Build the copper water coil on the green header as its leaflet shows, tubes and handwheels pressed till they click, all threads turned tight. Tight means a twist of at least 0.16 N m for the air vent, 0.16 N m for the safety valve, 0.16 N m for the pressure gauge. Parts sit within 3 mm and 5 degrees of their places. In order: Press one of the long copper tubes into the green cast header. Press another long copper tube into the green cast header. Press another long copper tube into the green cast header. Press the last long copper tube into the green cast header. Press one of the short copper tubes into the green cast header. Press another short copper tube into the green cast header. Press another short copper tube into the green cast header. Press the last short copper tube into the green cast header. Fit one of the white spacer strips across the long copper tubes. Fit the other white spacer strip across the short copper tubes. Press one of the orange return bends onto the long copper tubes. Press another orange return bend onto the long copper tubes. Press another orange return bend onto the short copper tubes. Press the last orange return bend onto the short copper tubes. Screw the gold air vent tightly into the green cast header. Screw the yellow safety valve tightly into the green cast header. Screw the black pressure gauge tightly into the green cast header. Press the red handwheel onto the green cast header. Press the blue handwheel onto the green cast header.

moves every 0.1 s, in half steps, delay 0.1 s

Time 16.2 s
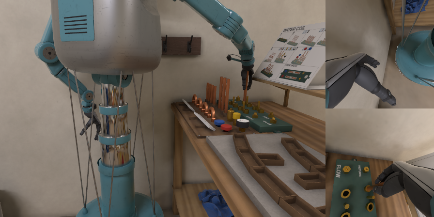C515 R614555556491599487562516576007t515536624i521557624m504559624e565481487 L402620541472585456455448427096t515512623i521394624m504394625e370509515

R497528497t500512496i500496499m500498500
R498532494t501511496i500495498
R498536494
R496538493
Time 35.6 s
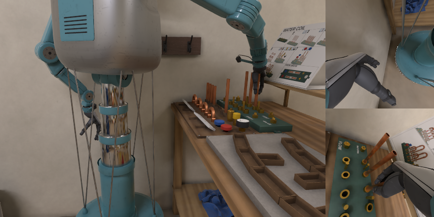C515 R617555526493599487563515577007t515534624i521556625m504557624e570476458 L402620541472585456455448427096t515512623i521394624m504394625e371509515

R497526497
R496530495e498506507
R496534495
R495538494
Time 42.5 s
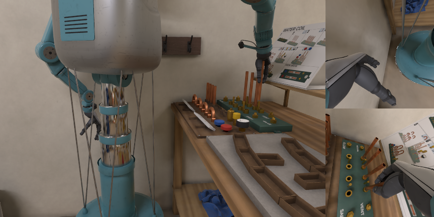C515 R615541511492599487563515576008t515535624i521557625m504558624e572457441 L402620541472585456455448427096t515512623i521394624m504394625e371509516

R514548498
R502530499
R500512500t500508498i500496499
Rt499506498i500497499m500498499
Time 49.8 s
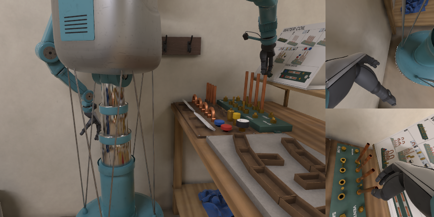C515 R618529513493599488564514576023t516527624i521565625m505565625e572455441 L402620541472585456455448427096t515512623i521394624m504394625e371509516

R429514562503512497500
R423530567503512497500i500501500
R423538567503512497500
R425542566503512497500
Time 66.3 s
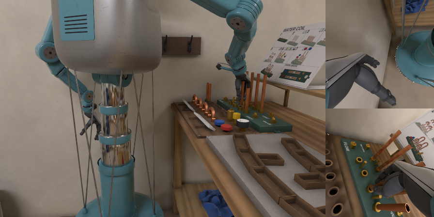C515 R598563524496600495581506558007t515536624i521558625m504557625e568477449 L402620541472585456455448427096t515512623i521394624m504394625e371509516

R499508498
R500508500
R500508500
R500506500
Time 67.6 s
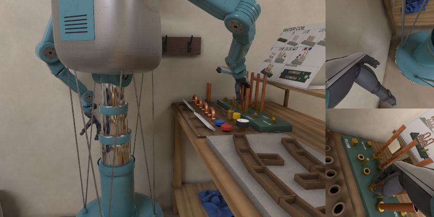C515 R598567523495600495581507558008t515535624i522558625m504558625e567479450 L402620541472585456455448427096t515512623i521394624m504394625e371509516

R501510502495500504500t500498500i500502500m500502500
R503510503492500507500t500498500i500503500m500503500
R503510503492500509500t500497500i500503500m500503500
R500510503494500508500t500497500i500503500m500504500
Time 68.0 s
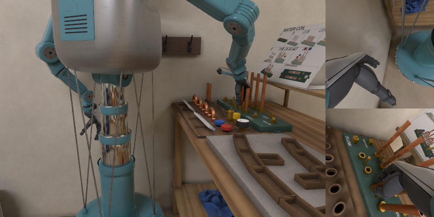C515 R599569524492599491581512558013t515532624i522560625m504560625e566480453 L402620541472585456455448427096t515512623i521394624m504394625e371509516

R500510500i500501500
R499512498m500502500
R499516498
R497520497m500503501
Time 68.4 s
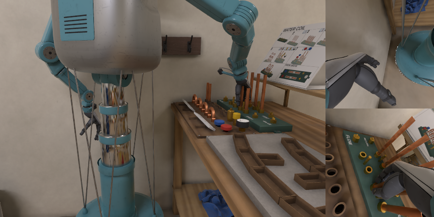C515 R599570524489599490580515558016t515530624i522562625m504561624e566481455 L402620541472585456455448427096t515512623i521394624m504394625e371509516

R496522495
R493526495m500505502e497506508
R493530495m500506503
R492534494m500507503
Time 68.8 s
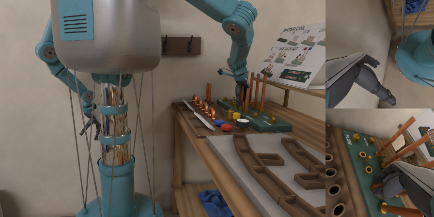C515 R599571524490599490580514558016t515530624i522562625m504559623e566481456 L402620541473585456455448427096t515512623i521394624m504394625e371509516

R492540494m499508504
R503504500500500500500t501500499m499509504
Rm499511506
R504504502m499511505
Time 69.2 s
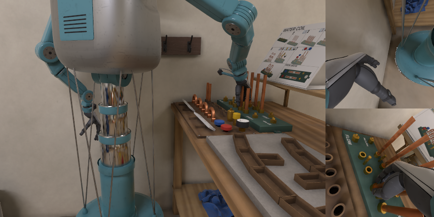C515 R599571524490599490581513558018t515529624i522562625m503563625e566481456 L402620540473585456455448427096t515512623i521394624m504394625e371509516

Rm500499500
Rt500501500m501495498
Rt499501500
Ri500501500m500499499
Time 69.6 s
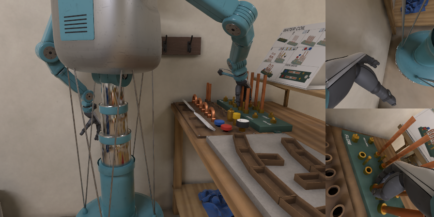C515 R599571525491599490581513558020t516528624i522562625m504565626e566481456 L402620541472585456455448427096t515512623i521394624m504394625e371509516

Rt499500500i500503500m500501499
R502500499t499500501m500502500
R502498499
R502494499
R503478500i499501500
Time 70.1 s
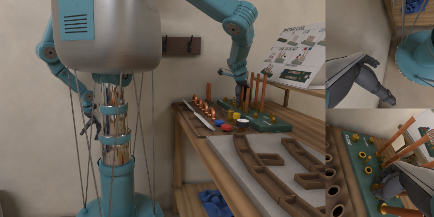C515 R599571525491599490581513558022t515528625i522565625m504566625e566481456 L402620541472585456455448427096t515512623i521394624m504394625e371509516

R503458500t500499500
R503432500
R502412499
R498404501
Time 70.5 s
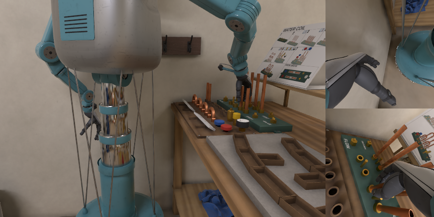C515 R599563525491599490581513558023t515527625i521566625m504566625e568476453 L402620541472585456455448427096t515512623i521394624m504394625e371509516

R497410505t500501500
R489432521
R479460537500498500500
R465494560502496499500
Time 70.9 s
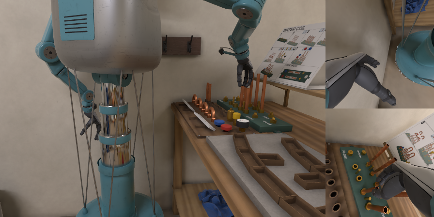C515 R599545526491599490581513558023t515528625i521566625m504566625e571468449 L402620541472585456455448427096t515512623i521394624m504394625e371509516

R458518577503494497500e494542556
R454534583503494497500
R454538583503494497500
R451542583503496497500
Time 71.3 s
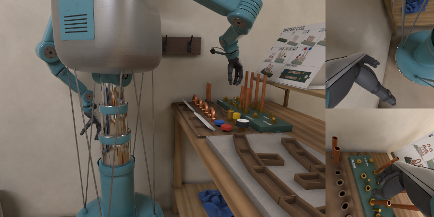C515 R590547541492599492579511561023t515528625i521566625m504566625e570475459 L402620541472585456455448427096t515512623i521394624m504394625e371509516

R454542583505496496500
R455540582505494496500
R455538576503494497500
R463532561503496497500
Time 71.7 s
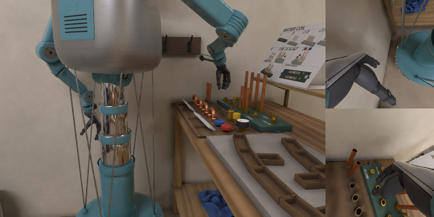C515 R581555558494600494577508564023t515528625i521566625m504566625e564486474 L402620541472585456455448427096t515512623i521394624m504394625e371509516

R474522547
R486512526
hold
hold
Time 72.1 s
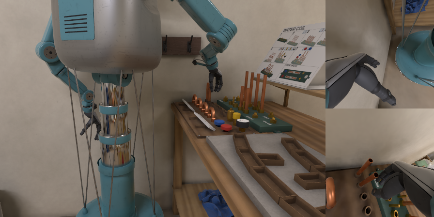C515 R575560568496600495576507565023t515528625i521566625m504566625e558490484 L402620541472585456455448427096t515512623i521394624m504394625e371509516

hold
hold
R488504513500498497500
R477510528e488504529
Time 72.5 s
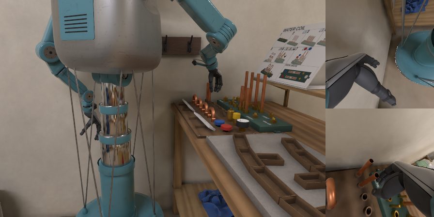C515 R575560568496600495576507565023t515528625i521566625m504566625e558490484 L402620541472585456455448427096t515512623i521394624m504394625e371509516

R474526531
R481540524
R486548512
R495544504t500504500i500499501m500497500
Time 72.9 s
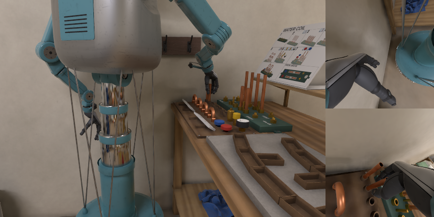C515 R570565573497600495575506566023t515528625i521566625m504566625e554492490 L402620541472585456455448427096t515512623i521394624m504394625e371509516

R500534500t500506500i500497501m500495500
R500522500t500506500i500496500m500495500
R500510500t500506500i500494500m500495500
Ri500494500m500495500
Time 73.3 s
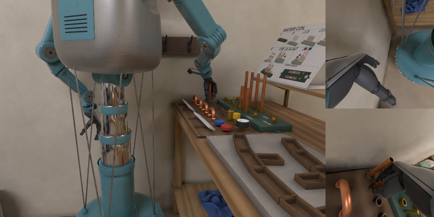C515 R569573574497600495575506566015t515533625i521563626m504562625e551495492 L402620541472585456455448427096t515512623i521394624m504394625e371509516

Ri500495500
Rt500505498i500498499m500499499
R500502500t501510496i500496497m500498498
hold
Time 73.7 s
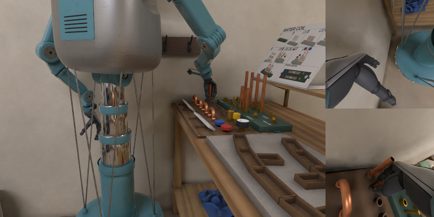C515 R570573574497600495575506566009t515535625i521559626m504558626e551495492 L402620541472585456455448427096t515512623i521394624m504394625e371509516

Rt501511496i500495498
Rt501511496i499494498m501497498
hold
hold
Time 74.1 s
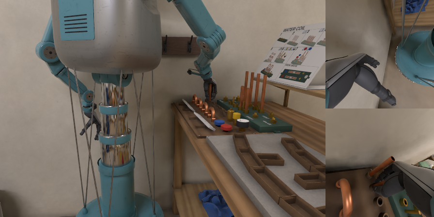C515 R569573574497600495575506566007t515537624i521559625m504559625e550495493 L402620541472585456455448427096t515512623i521394624m504394625e371509516

Rm500497499
R500496500
R500476500
R503454497t500507498i500497499m500498499
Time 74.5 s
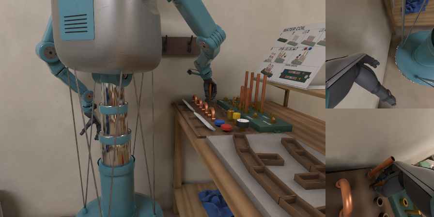C515 R569573574497600495575506566007t516537624i521559625m504559625e551495492 L402620541472585456455448427096t515512623i521394624m504394625e371509516

R512432487
R523418472t500509497i500496499
R536426450500504500500i500495499m500497499e550464442
R550442432500506500500t500510497i500494498
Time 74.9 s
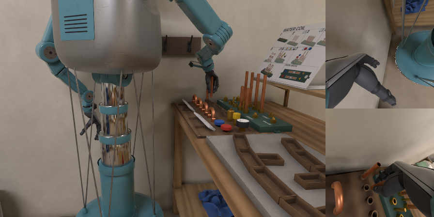C515 R572560571497600495575505566007t515537624i521559625m504559625e557491486 L402620541472585456455448428096t515512623i521394624m504394625e371509516

R560462420500506500500t500511497m501496499
R563478418498506501500
R564494415498508501500
R562506416500508500500
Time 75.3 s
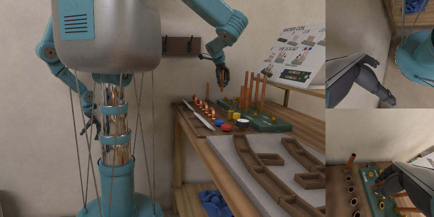C515 R584551556497600495578505563007t515537624i521559625m504559625e566484471 L402620541472585456455448427096t515512623i521394624m504394625e371509516

R556528427500506500500
R545548442
R528552465499502498500
R514546482
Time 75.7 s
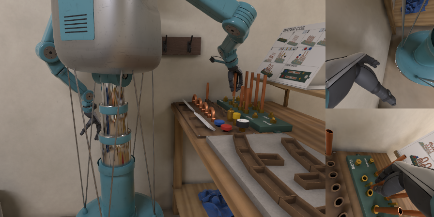C515 R595556541497600495580506559007t515537624i521559625m504559625e567481461 L402620541472585456455448427096t515512623i521394624m504394625e371509516

R502528496
hold
hold
hold
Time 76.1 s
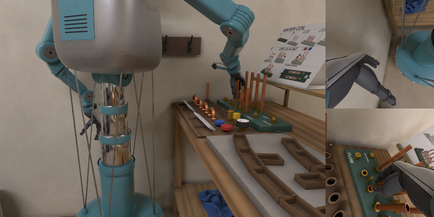C515 R597563539497600495581505559007t515537624i521559625m504559625e566483461 L402620541472585456455448427096t515512623i521394624m504394625e371509516

R500500500498500501500
R497502500497500503500e505494506
R497504500
R499506498
R500508500
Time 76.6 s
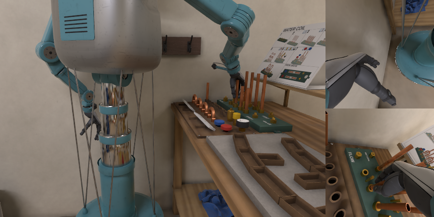C515 R596563538496600494581507559007t515537624i521559625m504559625e566482462 L402620541472585456455448427096t515512623i521394624m504394625e371509516

R500508500
R500508500
R500508500
R500506500
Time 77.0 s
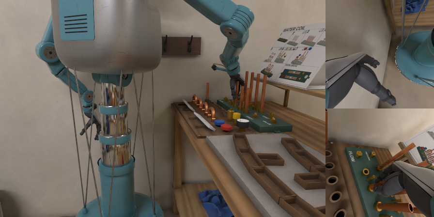C515 R596565538496600494581507559007t515537624i521559625m504559625e566483462 L402620541472585456455448427096t515512623i521394624m504394625e371509516

hold
hold
hold
R500502500
R500506500
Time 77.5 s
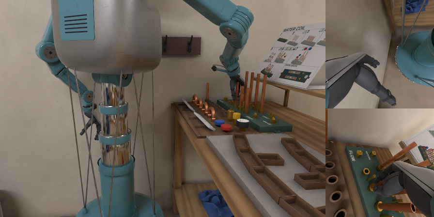C515 R596566538496600494581507559007t515537624i521559625m504559625e566483462 L402620541472585456455448427096t515512623i521394624m504394625e371509516

R500510500t501505498i500497499m500497499
R500512500t500499500i500499500m500499500
R500512500498500501500i500501500m500501500
R501510502497500505500t500499500i500502500m500502500
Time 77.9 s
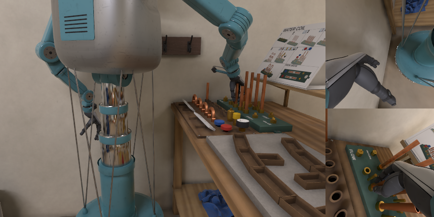C515 R596568538496600493581507559009t515535624i522559625m504559625e565484463 L402620541472585456455448427096t515512623i521394624m504394625e371509516

R504510502494500508500t500499500i500503500m500503500
R504510502494500511500t500498500i500503500m500503500
R503510503t500494500i500505500m500504500
R501510502498500504500i500503500
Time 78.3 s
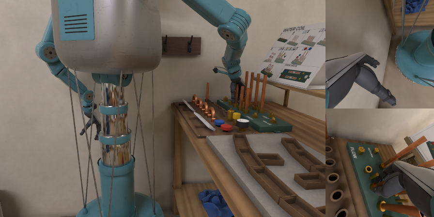C515 R597570539490599490580514558014t515533624i522562625m504562625e565485466 L402620541472585456455448427096t515512623i521394624m504394625e371509516

R499512498
R497514497
R497518497t500499500
R496522495
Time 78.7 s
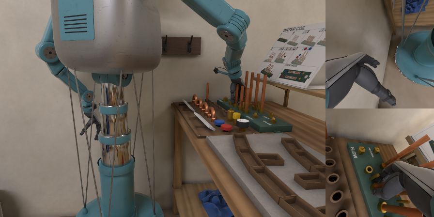C515 R597571539490599490580515558021t515529624i522565625m504565625e565485467 L402620541472585456455448427096t515512623i521394624m504394625e371509516

R496524495
R495528494
R493532495
R492536494
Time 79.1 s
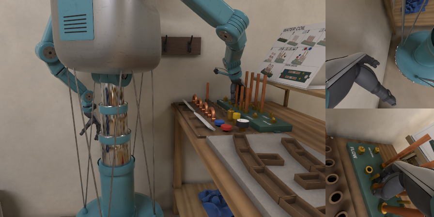C515 R597571539490599490580514558022t515528624i522565625m504565625e564486468 L402620540473585456455448427096t515512623i521394624m504394625e371509516

R491538492
R503502500500500500500
R503502500
hold
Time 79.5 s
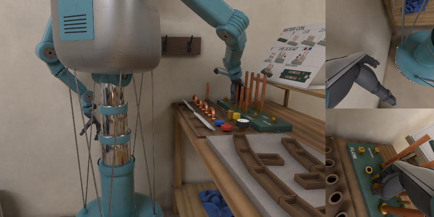C515 R598571540490599491580513558022t515528624i522565625m504565625e564486468 L402620541472585456455448427096t515512623i521394624m504394625e371509516

Rt499501500
hold
hold
Ri499501501m500501500
R502502499
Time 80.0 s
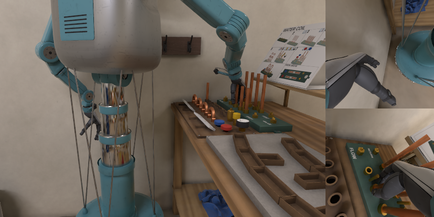C515 R598571540491599491580512558022t515528625i521566625m504565625e564486468 L402620541472585456455448427096t515512623i521394624m504394625e371509516

R502500499t500500499
R502494499
R500478500
R500458503
R495440510
